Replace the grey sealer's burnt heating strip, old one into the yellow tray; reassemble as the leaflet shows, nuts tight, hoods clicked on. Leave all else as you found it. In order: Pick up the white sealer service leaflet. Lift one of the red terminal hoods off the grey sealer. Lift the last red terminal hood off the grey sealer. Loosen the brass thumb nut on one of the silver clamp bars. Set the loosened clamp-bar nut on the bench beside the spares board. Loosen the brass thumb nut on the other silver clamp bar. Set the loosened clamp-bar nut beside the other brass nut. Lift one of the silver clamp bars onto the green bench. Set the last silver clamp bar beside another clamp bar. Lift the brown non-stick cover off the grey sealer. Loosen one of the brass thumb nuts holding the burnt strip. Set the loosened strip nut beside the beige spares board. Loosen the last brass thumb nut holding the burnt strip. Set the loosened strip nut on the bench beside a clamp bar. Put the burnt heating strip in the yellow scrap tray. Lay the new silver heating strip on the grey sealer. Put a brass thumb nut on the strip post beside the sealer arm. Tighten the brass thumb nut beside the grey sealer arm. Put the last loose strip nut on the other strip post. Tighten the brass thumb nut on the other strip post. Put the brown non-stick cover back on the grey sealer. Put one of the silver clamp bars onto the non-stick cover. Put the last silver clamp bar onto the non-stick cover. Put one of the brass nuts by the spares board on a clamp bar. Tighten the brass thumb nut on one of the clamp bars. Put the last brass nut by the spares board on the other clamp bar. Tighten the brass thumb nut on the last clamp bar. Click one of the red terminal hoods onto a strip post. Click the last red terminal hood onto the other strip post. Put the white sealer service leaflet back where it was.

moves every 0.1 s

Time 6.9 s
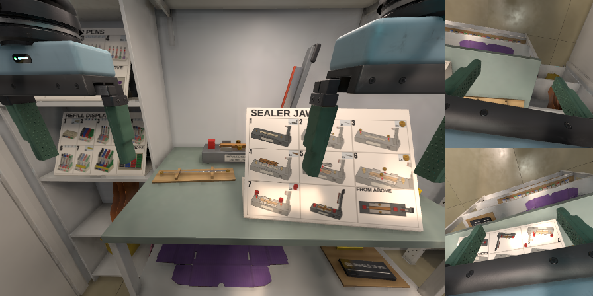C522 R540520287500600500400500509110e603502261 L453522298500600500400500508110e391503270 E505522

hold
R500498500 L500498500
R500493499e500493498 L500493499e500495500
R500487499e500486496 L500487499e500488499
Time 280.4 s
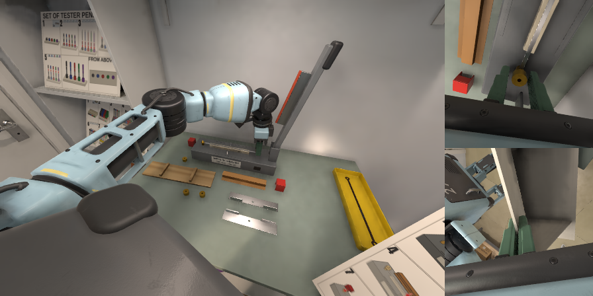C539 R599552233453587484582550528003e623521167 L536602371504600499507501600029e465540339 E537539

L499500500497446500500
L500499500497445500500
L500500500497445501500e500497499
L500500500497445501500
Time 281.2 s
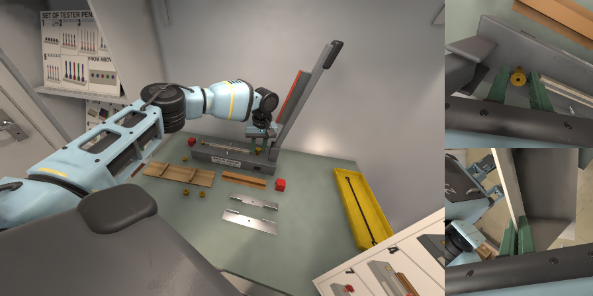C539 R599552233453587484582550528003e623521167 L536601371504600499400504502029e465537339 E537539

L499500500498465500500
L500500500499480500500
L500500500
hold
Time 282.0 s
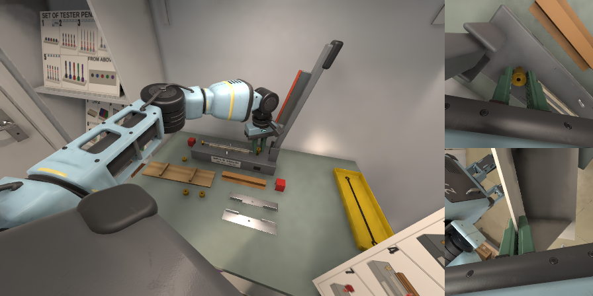C539 R599552233453587484582550528003e623521167 L536601371504600499403504478021e464538339 E537539

L499500500500502500500
L499500500501513500500
L499500500501527499500e498498500
L499500500502541499500
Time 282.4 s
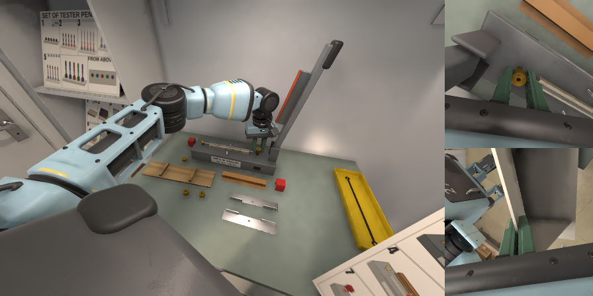C539 R599552233453587484582550528003e622521167 L536601371503600499400503505021e465537338 E537539

L499500500503550499500
L499500500503555498500
L499500500503556498500e498502502
L499500500502555498500
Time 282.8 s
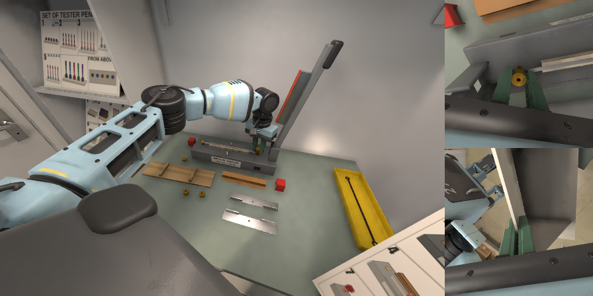C539 R599552233453587484582550528003e623520167 L536601371503600499434503575021e465538339 E537539

L499500500502555499500
L499500500503556499500e500501501
L499500500503555499500
L499500500503554499500
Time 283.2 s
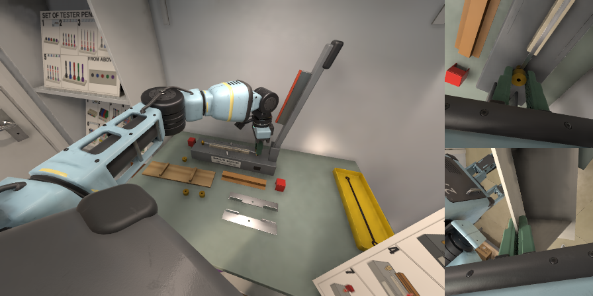C539 R599552233453587484582550528003e623520167 L536601371504600499511501599020e464539339 E537539

L499500500503554500500e500502500
L499500499503555500500
L499500499504555500500
L499500499504555499500e500500501
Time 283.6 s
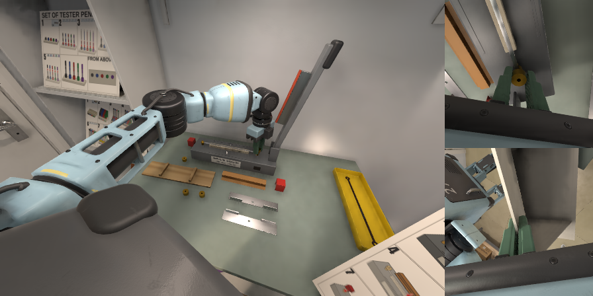C539 R599552233453587484582550528003e622521167 L536601371503600498580499560021e464541339 E537539

L499500499504555499500
L499500499504555498500
L499500499504555498500e498501502
L499500499503555498500
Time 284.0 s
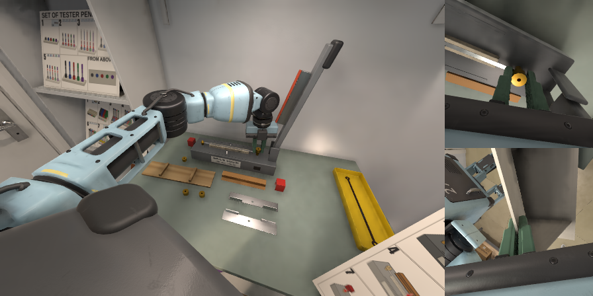C539 R599552233453587484582550528003e622521167 L536601371503600499598497482021e465541339 E537539

L499500499503553498500
L499500499502546498500e497500501
L499500499501535499500
L498500499500520499500
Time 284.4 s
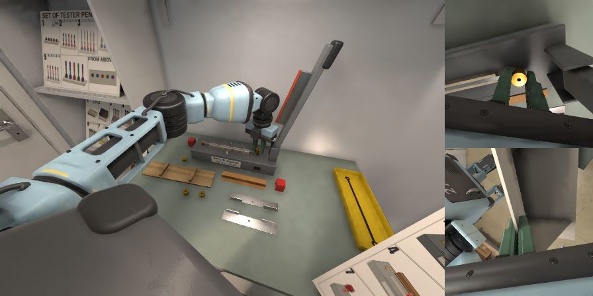C539 R599552233453587484582550528003e622521167 L536601371503600499570497429021e465541339 E537539

hold
hold
hold
L499500499499499500510
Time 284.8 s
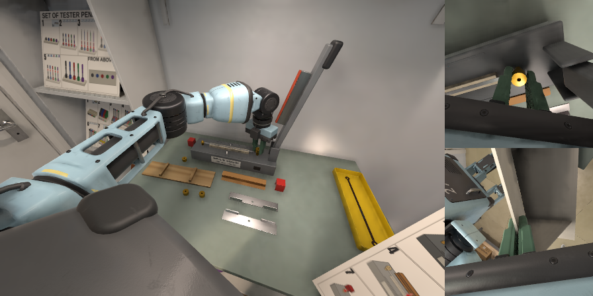C539 R599552233453587484582550528003e622521167 L536601371503600499568497427022e464542339 E537539

L499500499499499500508
L499500500500500499500
L500500500500500499500
L500500500499492500500
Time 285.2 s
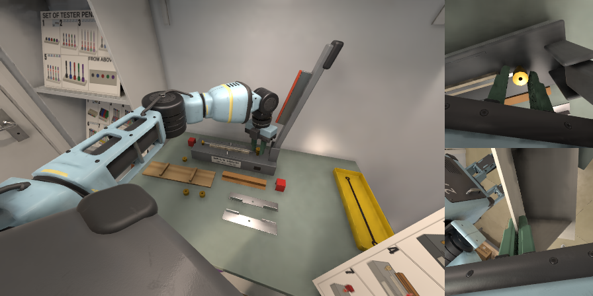C539 R599552233453587484582550528003e623521167 L536601371503600499569497428029e464542339 E537539

L501500500499479500500
L500500500498466500500
L500500500497454500500e500497500
L500500500497447501500
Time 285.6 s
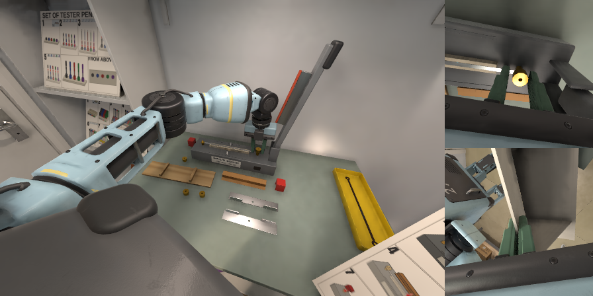C539 R599552233453587484582550528003e623521167 L536601371504600499597496476029e464542339 E537539

L500499500497446501500
L500500499497445501500e501498500
L500500500497445501500
L500500500497446501500
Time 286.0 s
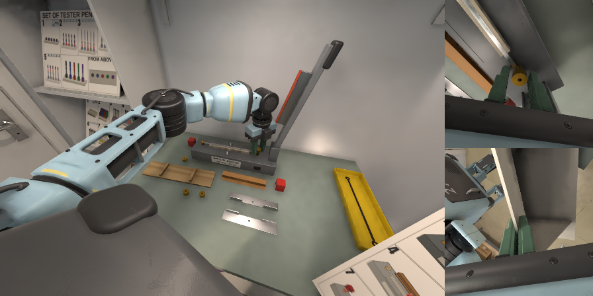C539 R599552233453587484582550528003e623521167 L536601371504600498584498555029e465541339 E537539

L500500500497445500500e499497500
L500500500497445500500
L500499500497446501500
L499501500497446501500e500496500
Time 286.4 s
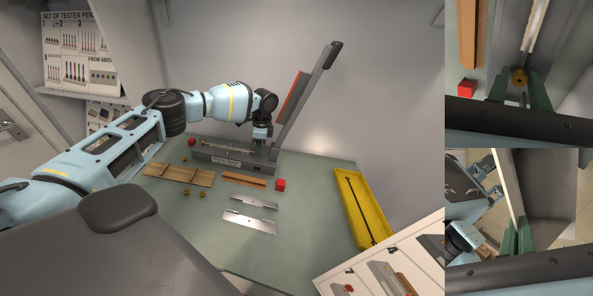C539 R599552233453587484582550528003e623521167 L536602371504600498517501598029e464541339 E537539

L500499500497446501500
L500499500497445501500
L500500500497446501500
L500500500497446500500e499497500
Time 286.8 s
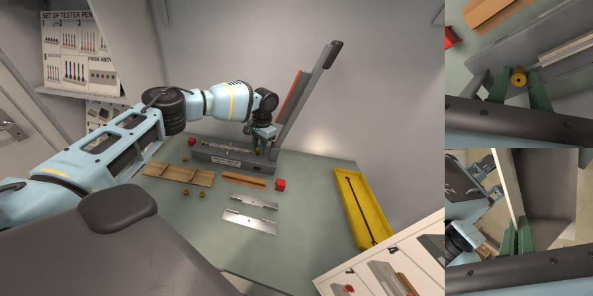C539 R599552233453587484582550528003e623521167 L536601371504600499439503579029e465539339 E537539

L500500500497445500500
L499500500497446501500
L500500500497445501500e500497499
L500499500498450500500
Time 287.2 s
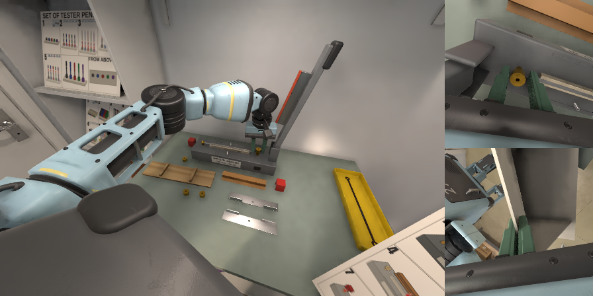C539 R599552233453587484582550528003e623521167 L536601371504600499401504510029e465538339 E537539

L500499500498459500500
L500500500498473500500
L500501500499487500500
hold
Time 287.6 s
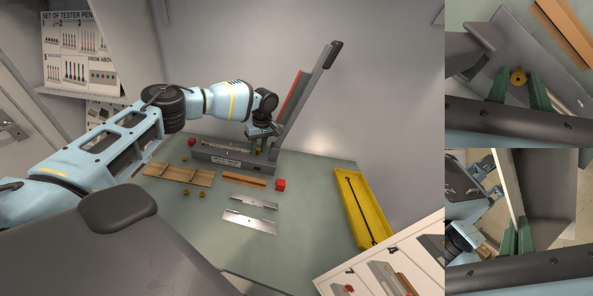C539 R599552233453587484582550528003e623521167 L536602371504600499403504477029e464538339 E537539

L500500500
L500500500500501500471
hold
L500500500
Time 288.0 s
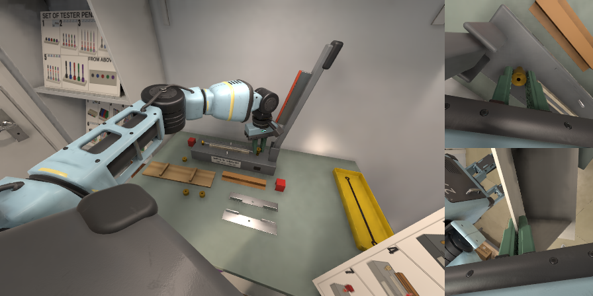C539 R599552233453587484582550528003e623521167 L536602371504600499403503477021e465538339 E537539

hold
L499500500500507500500e501498500
L499500500501520499500
L499500500502535499500
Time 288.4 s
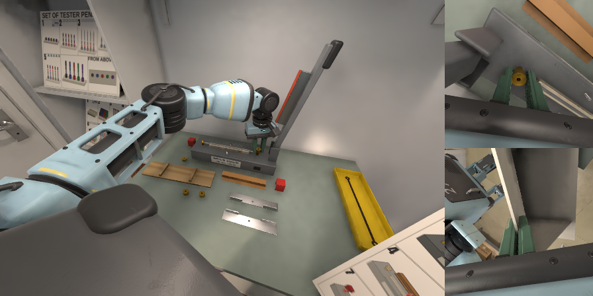C539 R599552233453587484582550528003e622521167 L536601371503600499400503497020e465537339 E537539

L499500500503547499500e498502501
L499500500503553498500
L499500500502554499500e497501500
L499500500502555499500
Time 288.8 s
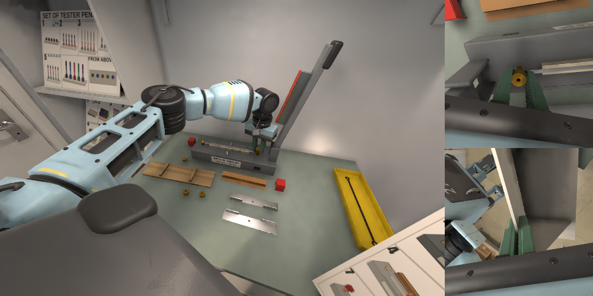C539 R599552233453587484582550528003e623521167 L536601371503600499427503569020e465538339 E537539

L499500500502555499500
L499500500502555499500e498501500
L500500500502554499500
L500500500503554499500
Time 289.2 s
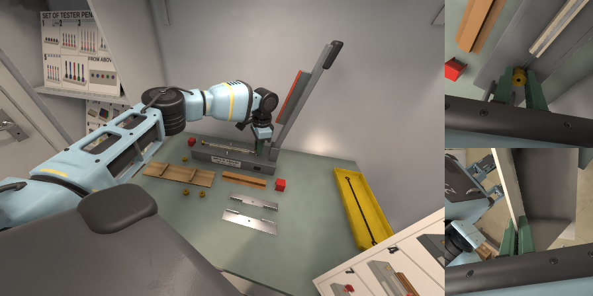C539 R599552233453587484582550528003e623521167 L536601371504600498501502600019e464540339 E537539

L500500500503554499500
L500500500503555500500e500500499
L499500499504555499500
L499500499504555499500
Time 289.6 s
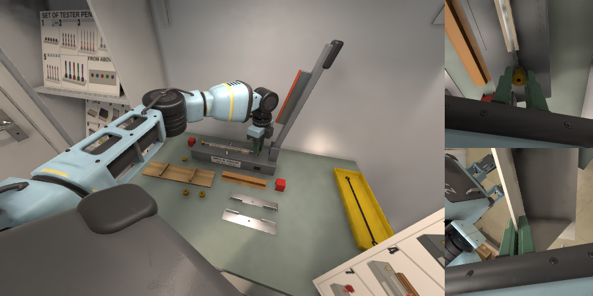C539 R599552233453587484582550528003e622521167 L536601371503600498574499568019e464541339 E537539

L499500499504555499500e497499500
L499500499504555498500
L499500499504555498500
L499500499503555498500
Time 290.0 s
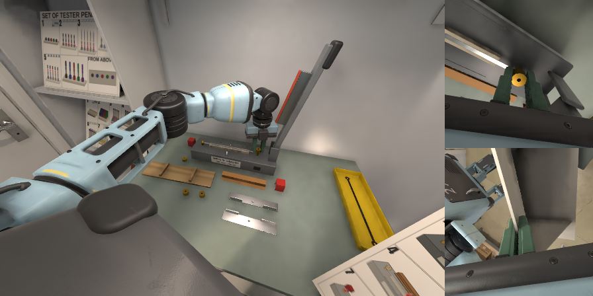C539 R599552233453587484582550528003e622521167 L536601371502600498600497492019e465541339 E537539

L499500499503554498500e496500501
L499500499503550498500
L499500499502541498500
L498500499501528499500
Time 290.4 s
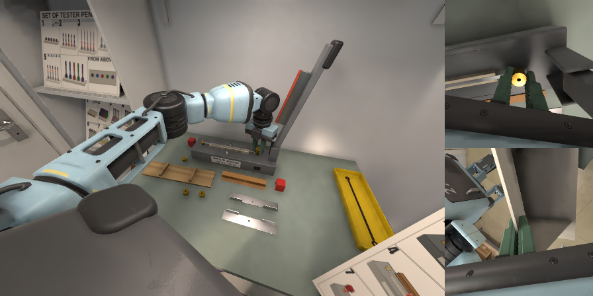C539 R599552233453587484582550528003e622521167 L536601371503600499573498431019e465542339 E537539

L498500499500513499500
hold
hold
L498500499499499499510
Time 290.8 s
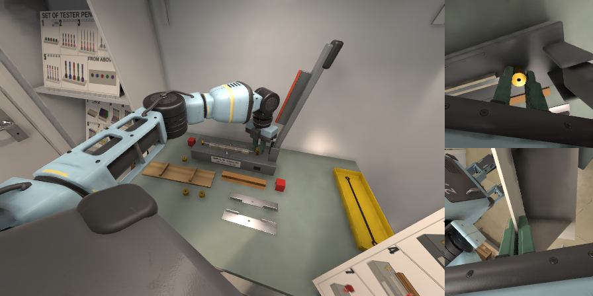C539 R599552233453587484582550528003e622521167 L536601371503600500568498427019e465542339 E537539

hold
hold
hold
L501500500500498500500
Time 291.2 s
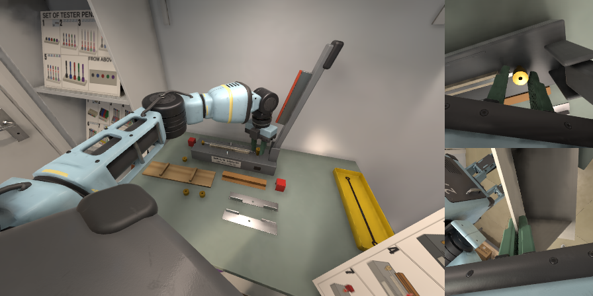C539 R599552233453587484582550528003e623521167 L536601371504600499569497427029e464542339 E537539

L501500500499487500500
L500500500499473500500e501496500
L500500500498459500500
L500499500497450501500
